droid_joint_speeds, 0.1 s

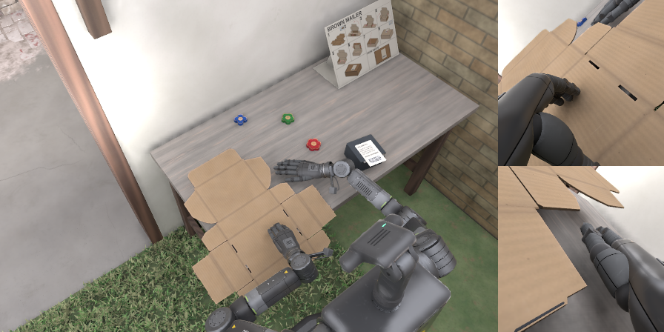R joints 35 33 -18 78 78 -48 -46, 617 -241 755, 32 28 -91, 69 59 42, 29, tips 55 104 74, 27 143 97, 4 153 102, -17 144 98, -40 121 88. L joints 55 23 -83 125 -3 -89 75, 420 -23 794, 33 -9 -94, -91 23 -34, 96, tips 14 15 122, 21 -106 124, 4 -106 125, -13 -107 122, -28 -104 102. Torso joints 216. Base. Camera -36 419 2153, 49 -32 -81, -59 -81 -3

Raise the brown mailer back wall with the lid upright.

[0.53, -0.40, -0.20, -0.75, 0.32, -0.41, -0.75, 0.69, 0.000, 0.000, 0.000, 0.000, 0.000, 0.000, 0.000, 0.000, 0.000, 0.000, 0.000, 0.000, 0.000, 0.000, 0.000, 0.00, 0.00, 0.00, 0.00, 0.00, 0.00, 0.00, 0.05, 0.000, 0.000, 0.000, 0.000, 0.000, 0.000, 0.000, 0.000, 0.000, 0.000, 0.000, 0.000, 0.000, 0.000, 0.000, 0.000, 0.000, 0.000, 0.00]
